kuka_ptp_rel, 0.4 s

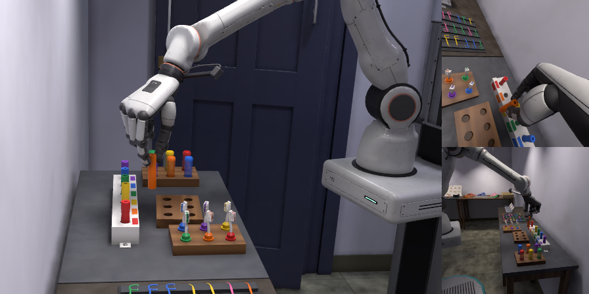R joints 20 23 99 30 44 -83, 681 -111 162, -1 0 -100, 92 39 -1, 4, tips 21 47 176, 23 83 178, 9 62 91, -14 58 81, -31 58 74. Torso joints 488. Base. Camera 1148 1167 588, -43 -86 -28, -90 44 6

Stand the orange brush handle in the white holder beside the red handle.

PTP_REL {A1 -3.89, A2 9.20, A3 -10.40, A4 -1.99, A5 -1.57, A6 5.97}
GRIP(0.0)
SET_middle({middle_x 0.1, middle_y 1.6, middle_z -2.2})
SET_ring({ring_x 0.4, ring_y 1.7, ring_z -1.3})
SET_little({little_x -0.5, little_y 0.9, little_z -1.3})
